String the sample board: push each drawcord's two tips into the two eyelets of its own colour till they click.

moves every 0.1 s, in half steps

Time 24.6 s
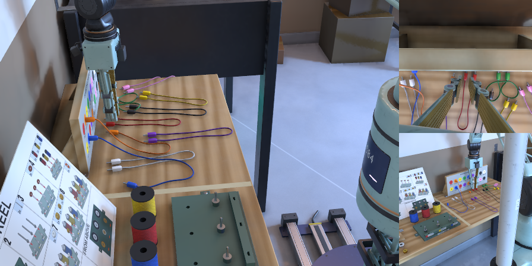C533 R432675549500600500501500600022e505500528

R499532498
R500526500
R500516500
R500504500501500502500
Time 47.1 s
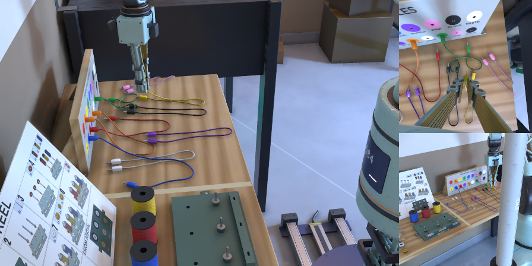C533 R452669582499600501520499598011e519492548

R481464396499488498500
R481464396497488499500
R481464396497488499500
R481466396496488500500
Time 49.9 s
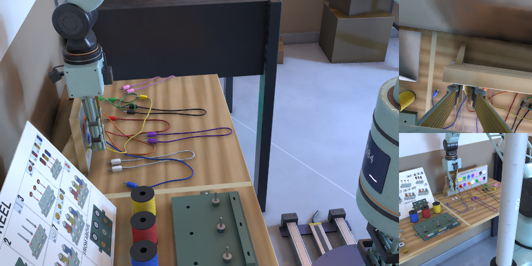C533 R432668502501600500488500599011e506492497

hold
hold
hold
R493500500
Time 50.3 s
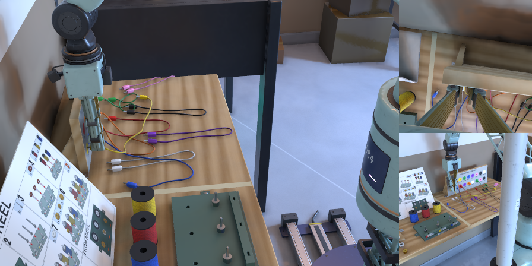C533 R431668502500600500488500599011e506492497

R487500499
R483500499
R482500497
hold
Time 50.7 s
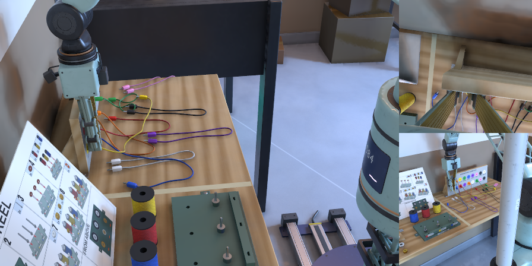C533 R429668501501600500488500599011e505494497

hold
R494500499
R497500499499500503510
R498500501499500503508
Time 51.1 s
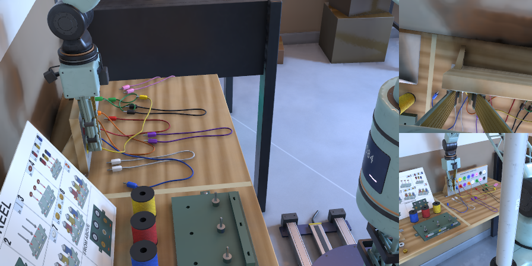C533 R429668501501600500488500599012e505493497

hold
hold
R502500499
R510496501
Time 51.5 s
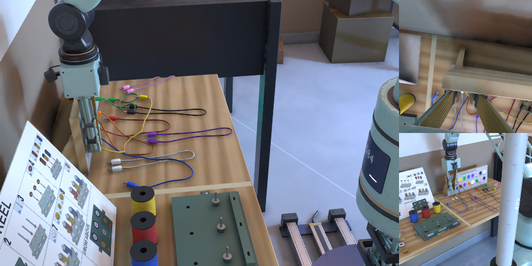C533 R429668501500600500488500599019e505493497

R521486503
R529458505
R529432505
R525406505
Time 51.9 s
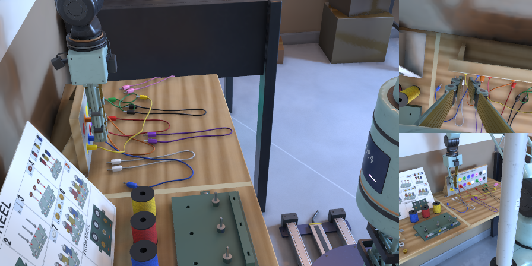C533 R434660502499600500488500599019e511486498

R520406513501500497503
R535448537
R556502561501498497500
R567544576499496498500
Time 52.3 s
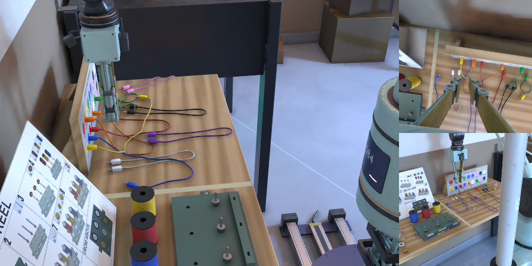C533 R443651511499600500487499599022e520476501

R572554575499496498500
R571558573501496497500
R567556571
R564554566502496499500
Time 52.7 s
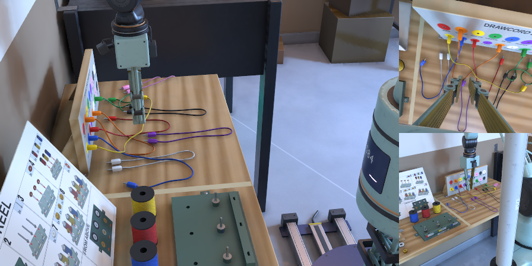C533 R458662527499600499484501599022e520478513

R557552559502496499500
R540546541
R522536524
R508522509
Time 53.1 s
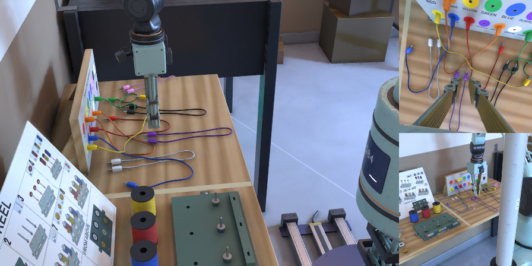C533 R465671534499600499483501598022e518481521

R504512502
R500504500
hold
R499500498
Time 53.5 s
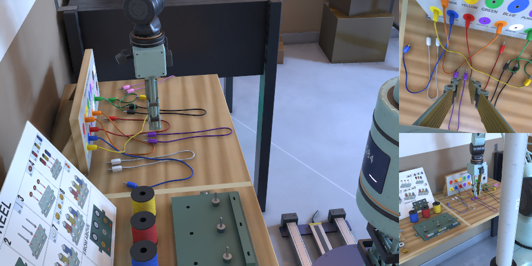C533 R465672535500600500483500599022e517483521

hold
hold
hold
R500510500
R499522498
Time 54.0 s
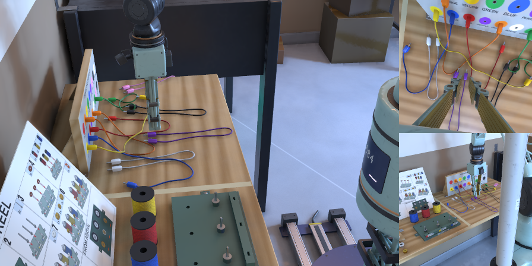C533 R465673534500600500483500599022e517483521

R499532498500502500500
R499534498
R497526499
R497516499
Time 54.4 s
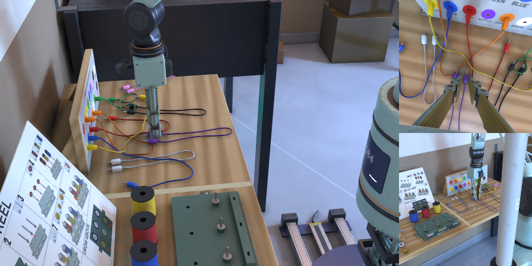C533 R465679534500600500484500599022e513488522

hold
hold
hold
R502502499500500500478
hold
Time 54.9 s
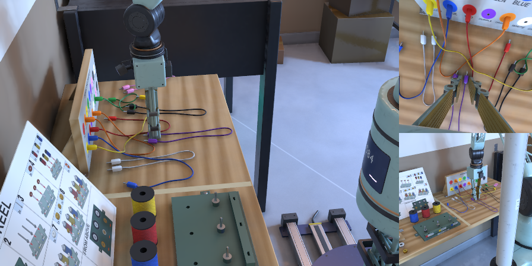C533 R465680534500600500484500599022e513488521

hold
hold
hold
hold
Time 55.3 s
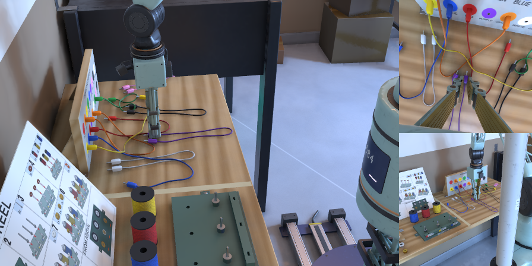C533 R465680534500600500484500599011e513488521

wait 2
R500488500
R500472500
R500444500
R496422500
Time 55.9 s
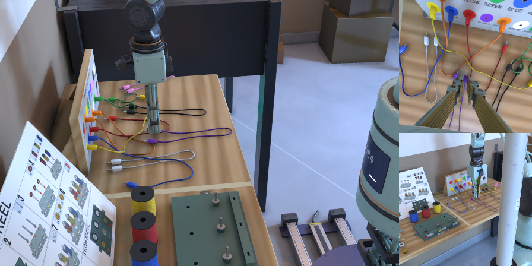C533 R465674534499600500484499599011e516484521

R479408501
R456406502
R427424504500504496500
R406446506
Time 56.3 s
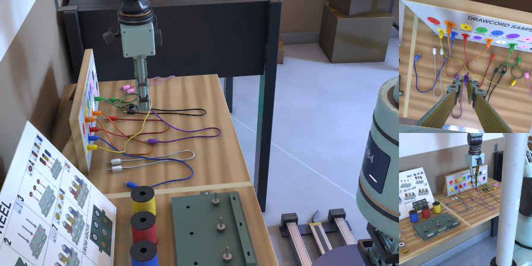C533 R457656534500600500485500599011e524475518

R396464505500504500500
R403474505499504503500
R421498503500504504500
R440524503
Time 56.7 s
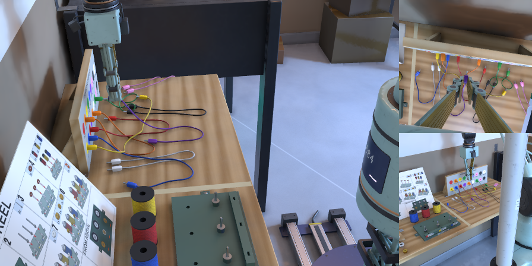C533 R439650535502600500487500599011e517482517

R462546500
R481556500
R493562500
R494560499
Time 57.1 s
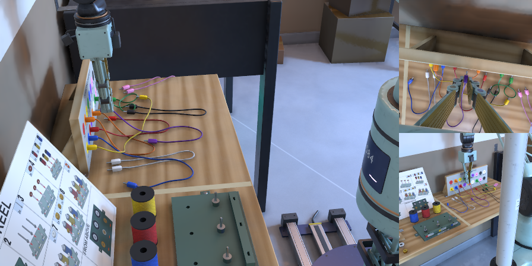C533 R433661535501600500488500599011e511490518

R492548498
R487530499
R483514499
R480506499
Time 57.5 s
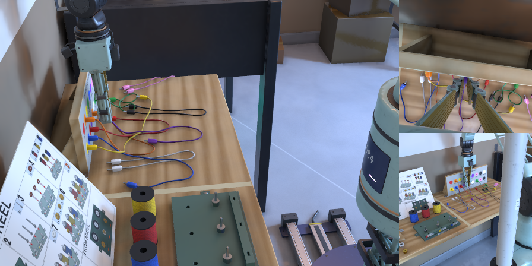C533 R430668535500600500488500599011e507495518

R480500499
R483500499
R490502499
hold
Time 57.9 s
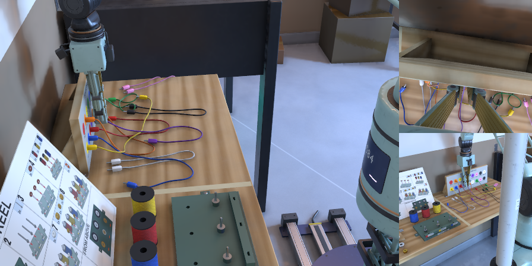C533 R427668535501600500488500599011e505497518

hold
R500500500
hold
R498500501
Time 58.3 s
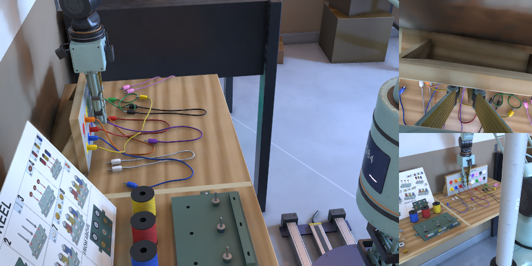C533 R427668534500600500488500599011e505497518

R493500500
R487500499
R483500499
R482500497
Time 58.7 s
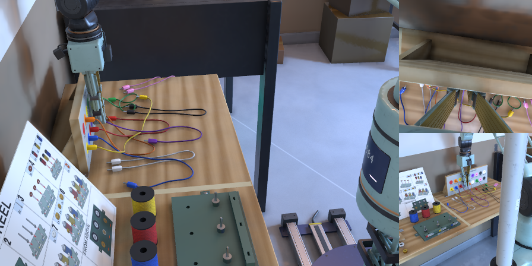C533 R426668534501600500488500599011e504498518

R483500499
hold
hold
R494500499
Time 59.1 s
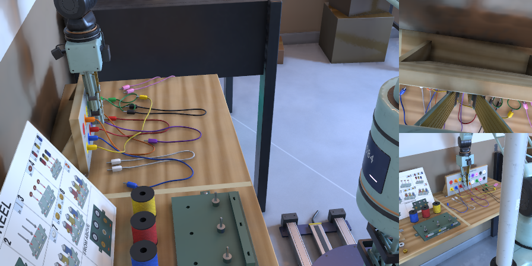C533 R425668534501600500488500599011e504498517

R497500499499500503510
R498500501499500503508
hold
hold
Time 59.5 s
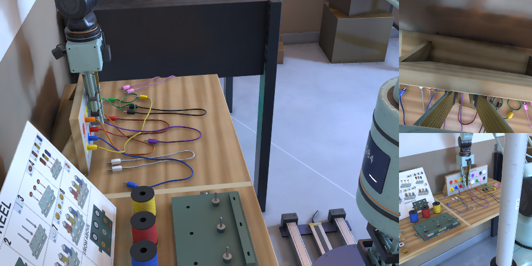C533 R425668534500600500488500599019e504498517

R502498499
R507490500
R514476503
R516452511
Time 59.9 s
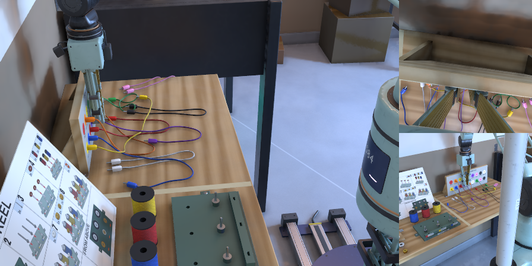C533 R426667534500600500488500599019e506496517

R517440522500502500503
R518466557500510500500
R520512587499518498500
R519546597498520497500
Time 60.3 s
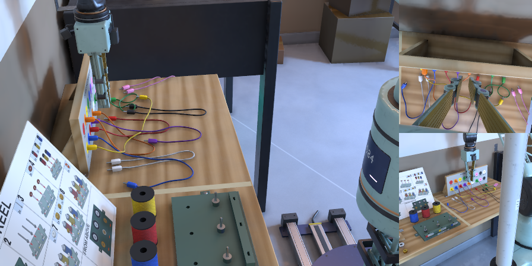C533 R430660545499600500494500600022e511491523

R517554582499516498500
R511554550
R504548521
R500532504
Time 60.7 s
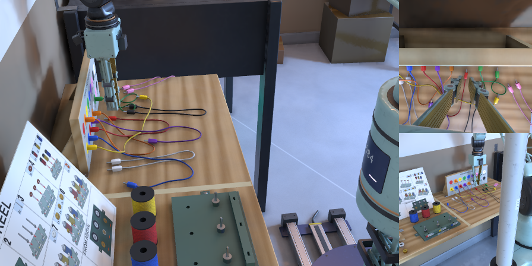C533 R432670557500600499502501600022e508499533

R500516500
R500506500503500501500
hold
hold
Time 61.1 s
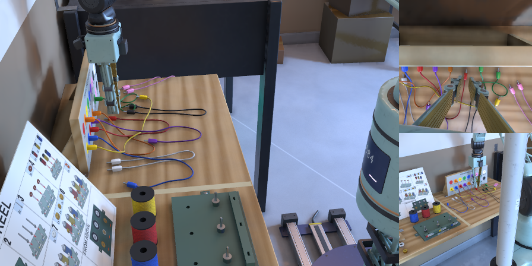C533 R432672557500600500502500600022e507500533

hold
R499510498
R499522498500498500500
R500532500
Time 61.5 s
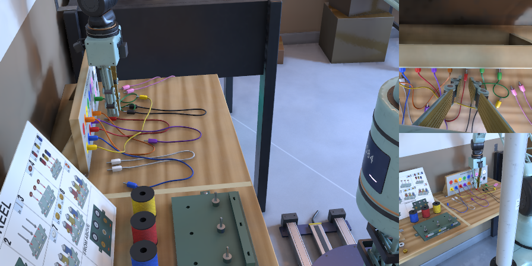C533 R432675557500600500501500600022e506501533

R500532500
R500524500
R500514500
R500506500
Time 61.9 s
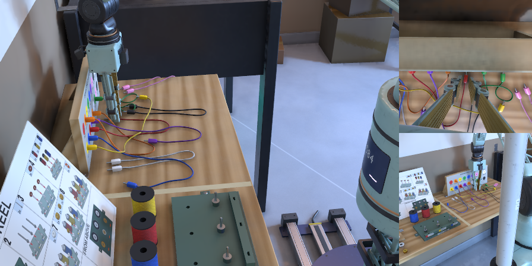C533 R432680557500600500501500600022e504505533

hold
hold
R500500500500500500478
hold
hold
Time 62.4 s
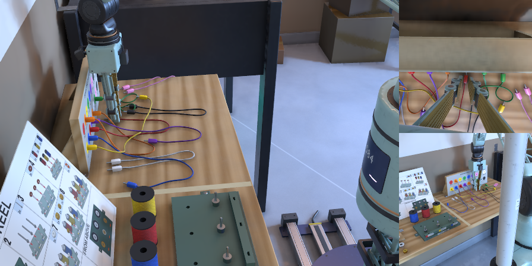C533 R432680557500600500501500600013e504505533

hold
hold
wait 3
R500488500
R500474500
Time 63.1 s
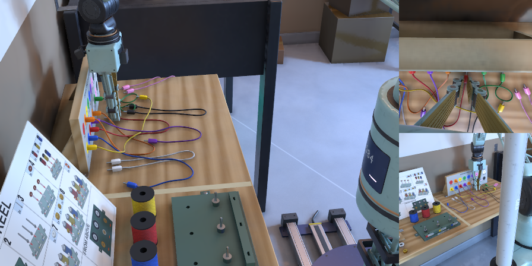C533 R432679557500600500501500600011e504504533

R500448500
R501426497
R503410482
R504408462499498498500
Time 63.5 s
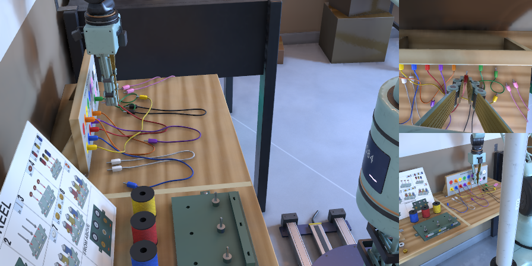C533 R432663555499600500501500600011e510495531

R506426432501494497500
R508446409501494497500
R508464398501494497500
R510468394498492497500
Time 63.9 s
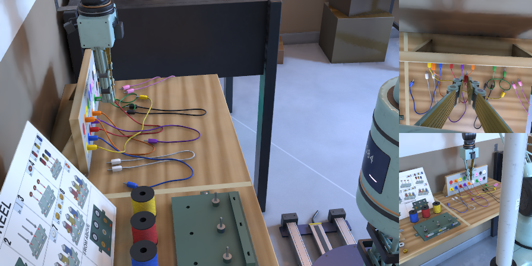C533 R434652536499600502496498600011e515484518

R510470394498492497500
R510470394496492498500
R510470396496494498500
R509476404497494499500
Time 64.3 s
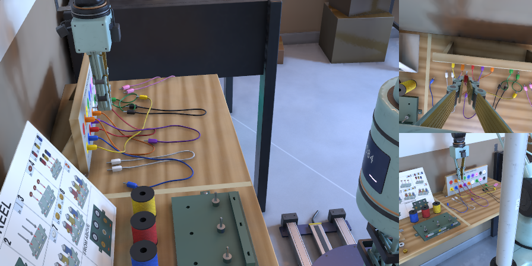C533 R436645514499600501491498600011e519478505

R506490417497494499500
R503506434
R497528459496498498500
R495542482
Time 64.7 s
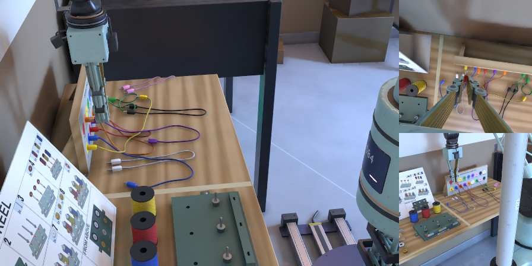C533 R437648502500600501488499599011e519477497

R490542495
R486526500
R483510499
R479504497
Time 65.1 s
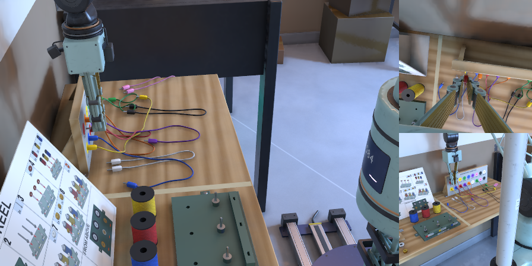C533 R433653502501600500488500599011e514482497

R481500496
R484500498
R490500499
hold
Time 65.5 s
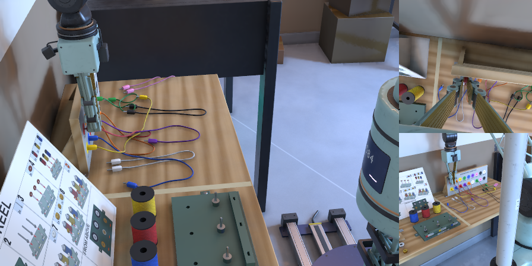C533 R431653502500600500488500599011e513484497

hold
hold
R493500500
R487500499
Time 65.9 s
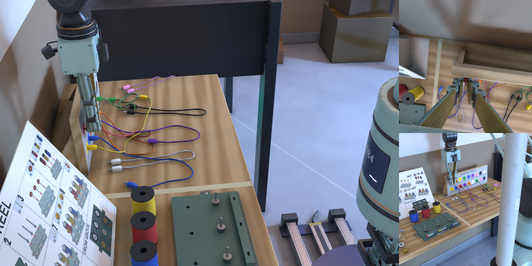C533 R430653502501600500488500599011e513484497

R482500497
R482500497
R483502499
hold
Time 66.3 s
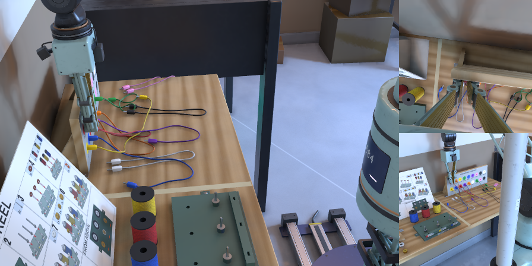C533 R429653501502600500488500599011e511486497

hold
hold
R494500499
R497500499500500504510
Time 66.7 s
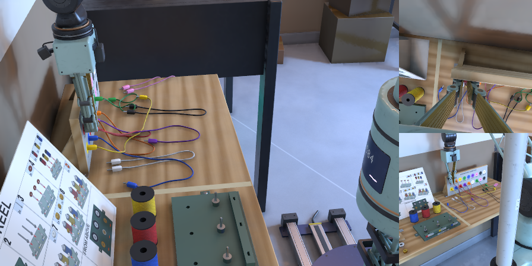C533 R429653501501600500488500599011e511485497

R497500499499500503508
R497500499
hold
R503498501
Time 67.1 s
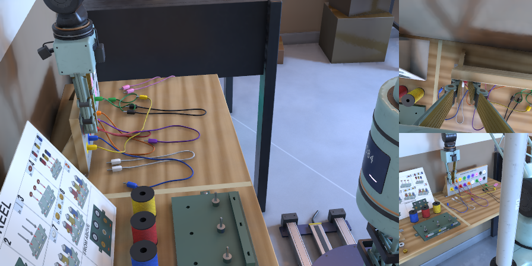C533 R429653501500600500488500599019e512485497

R508492502
R521484499500498500503
R542480487500492500500
R562486474500486500500
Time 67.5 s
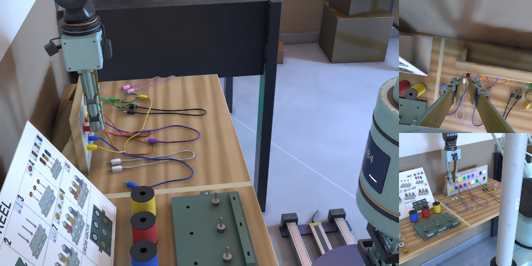C533 R435650500500600500485500599022e515481496

R569516467500482500500
R563552469502482499500
R539582480501488497500
R515590490
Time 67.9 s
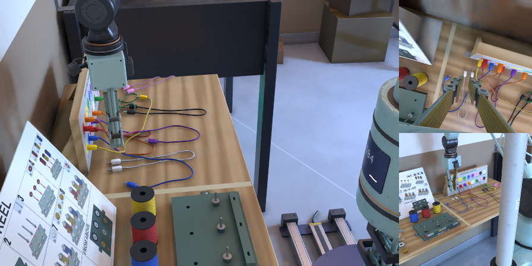C533 R445659495499600501475499597022e516480492

R502576499
R500556500
R500530500
R498516501
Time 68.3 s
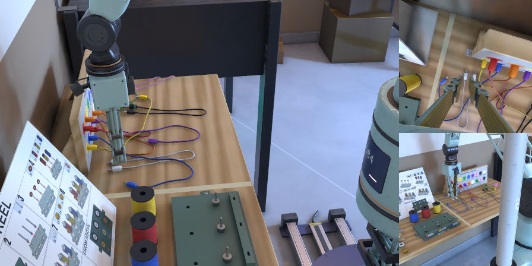C533 R445672494500600500475500597022e509488493

R500504500
hold
hold
hold
R500512500
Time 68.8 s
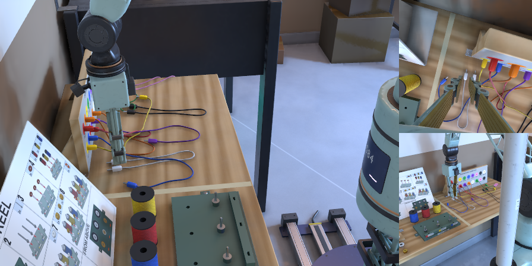C533 R446672494500600500475500597022e509488493

R499524498500502500500
R499532498
R500530500
R500524500
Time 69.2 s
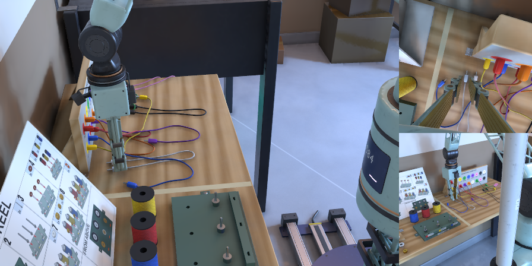C533 R445679494500600500475500597022e506492493

R500516500
R500508500
hold
hold
R500498500500500500478
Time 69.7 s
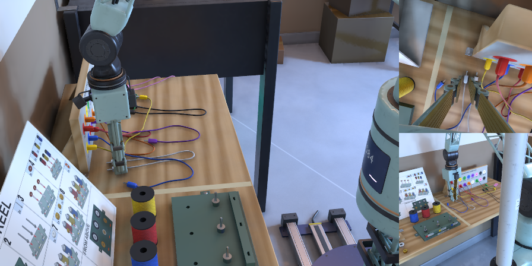C533 R445680494500600500475500597022e505494493

hold
R500500500
hold
hold
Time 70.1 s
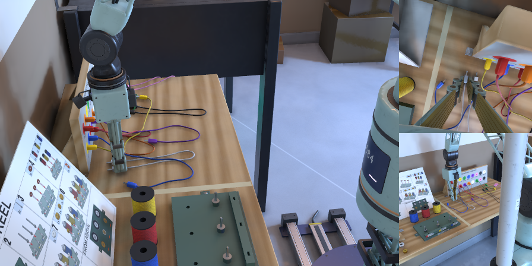C533 R445680494500600500475500597011e505493493

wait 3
R500488500
R500472500
R500444500
R500422500
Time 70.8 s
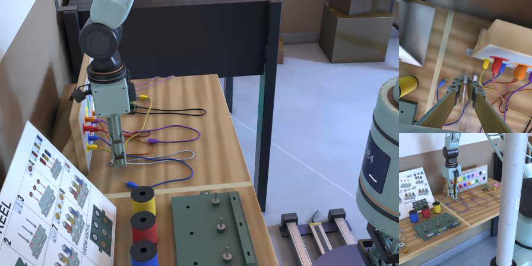C533 R445674494500600500475500597011e508489493

R500400500
R499392503
R496394519
R491408541499502498500
